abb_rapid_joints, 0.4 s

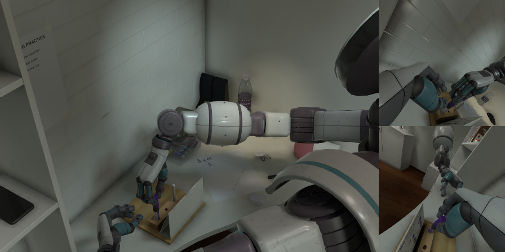R joints 66 16 -65 80 83 -71 -48, 644 144 141, -3 1 -100, -16 99 2, 9, tips 21 43 153, 34 74 154, 9 72 154. L joints 75 69 -109 102 70 25 77, 613 248 152, 16 -94 -31, -99 -17 -2, 15, tips 21 -40 153, 33 -75 155, 9 -76 155. Torso joints 552. Base. Camera -235 706 1177, 63 -51 -59, -65 -76 -3
T_ROB_R: MoveAbsJ [66.0,15.9,-64.6,80.1,83.1,-70.8,-47.6], vmax, fine, tool0;
T_ROB_R: g_MoveTo 9.0;
T_ROB_R: Set_thumb [21.5,43.5,152.9];
T_ROB_R: Set_index [34.1,73.9,154.1];
T_ROB_R: Set_middle [9.4,71.9,154.3];
T_ROB_L: MoveAbsJ [75.4,69.1,-109.4,102.3,69.9,25.4,76.5], vmax, fine, tool0;
T_ROB_L: g_MoveTo 15.0;
T_ROB_L: Set_thumb [21.3,-40.3,153.2];
T_ROB_L: Set_index [33.5,-75.3,154.8];
T_ROB_L: Set_middle [8.9,-76.0,154.6];
Set_torso [551.6];
Set_base [0.0,0.0,0.0];

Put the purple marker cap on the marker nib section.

T_ROB_R: MoveAbsJ [66.3,15.9,-64.7,80.0,83.0,-71.1,-47.4], vmax, fine, tool0;
T_ROB_R: g_MoveTo 0.0;
T_ROB_R: Set_thumb [25.0,72.7,140.8];
T_ROB_R: Set_index [31.4,60.1,149.3];
T_ROB_R: Set_middle [7.8,57.0,147.4];
T_ROB_L: MoveAbsJ [75.7,69.2,-109.3,102.4,69.8,25.2,76.7], vmax, fine, tool0;
T_ROB_L: g_MoveTo 15.4;
T_ROB_L: Set_thumb [21.5,-40.0,153.3];
T_ROB_L: Set_index [33.2,-75.5,155.2];
T_ROB_L: Set_middle [9.0,-76.2,154.7];
Set_torso [550.4];
Set_base [-0.1,0.0,0.0];
